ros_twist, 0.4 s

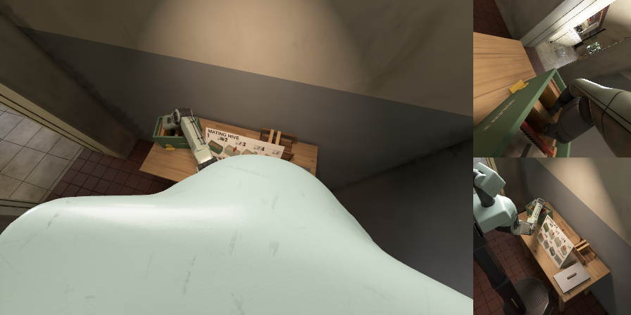R 546 518 134, 40 9 -91, -24 97 -1, 9, tips 20 37 149, 21 75 151, 9 54 76, -13 52 67. Base. Camera 88 15 966, 39 10 -91, 25 -97 0

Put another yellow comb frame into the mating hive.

twist: {linear: {x: 0.005, y: -0.017, z: 0.010}, angular: {x: 0.00, y: 0.00, z: 0.00}}
gripper: {position: 0.013}
thumb: {thumb_x: 0.000, thumb_y: -0.007, thumb_z: 0.000}
index: {index_x: -0.002, index_y: 0.006, index_z: 0.000}
middle: {middle_x: 0.000, middle_y: 0.000, middle_z: 0.000}
ring: {ring_x: 0.000, ring_y: 0.000, ring_z: 0.000}
cmd_vel: {linear: {x: 0.000, y: 0.000}, angular: {z: 0.000}}
